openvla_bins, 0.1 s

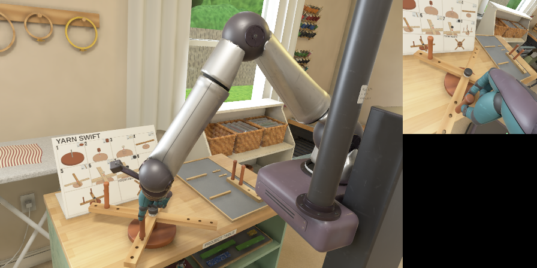R -164 225 816, -34 86 37, 16 -34 93, 4, tips 15 31 124, 16 57 125, 7 45 63, -10 42 56, -22 42 51. Camera 1479, 9 -93 -35

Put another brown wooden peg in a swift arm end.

123 131 127 124 127 129 0 128 128 128 128 128 128 128 128 128 128 128 128 128 128 128
